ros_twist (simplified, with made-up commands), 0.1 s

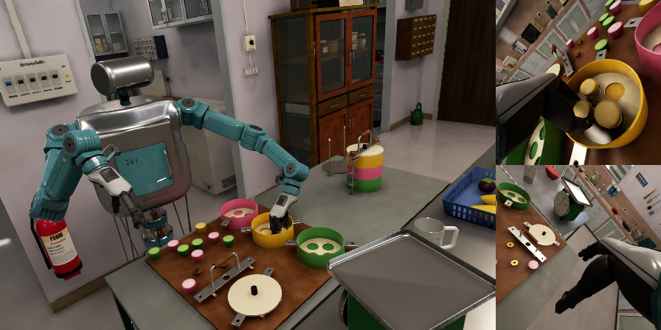R 561 -141 301, 0 0 -100, 94 35 0, 96, tips 15 -12 123, 21 106 124, 4 106 125. L 563 331 44, 0 0 -100, -34 94 0, 24, tips 15 -19 124, 15 -71 126, 6 -45 62. Base. Camera 1383 -194 714, -82 43 -38, 50 86 -11

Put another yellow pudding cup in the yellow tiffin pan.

right_twist: {linear: {x: 0.000, y: 0.000, z: 0.000}, angular: {x: 0.00, y: 0.00, z: 0.00}}
right_gripper: {position: 0.096}
right_thumb: {thumb_x: 0.000, thumb_y: 0.000, thumb_z: 0.000}
right_index: {index_x: 0.000, index_y: 0.000, index_z: 0.000}
right_middle: {middle_x: 0.000, middle_y: 0.000, middle_z: 0.000}
left_twist: {linear: {x: 0.000, y: 0.001, z: 0.028}, angular: {x: 0.00, y: 0.00, z: 0.00}}
left_gripper: {position: 0.025}
left_thumb: {thumb_x: 0.000, thumb_y: 0.000, thumb_z: 0.000}
left_index: {index_x: 0.000, index_y: 0.000, index_z: 0.000}
left_middle: {middle_x: 0.000, middle_y: 0.000, middle_z: 0.000}
cmd_vel: {linear: {x: 0.000, y: 0.000}, angular: {z: 0.00}}
